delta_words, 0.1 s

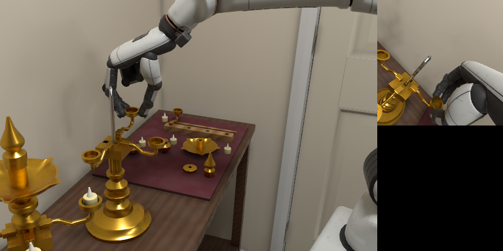R -119 355 867, -4 100 9, -99 -5 14, 23, tips 21 44 176, 34 91 178, 9 87 177, -14 61 79, -31 59 72. Base. Camera 1345, 1 42 91, 100 -2 0

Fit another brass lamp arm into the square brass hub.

R down 6 near 1 tipaway 1 tipright 1 close 15t503528491i497481494m500492497r500500500l501500500 B500500500
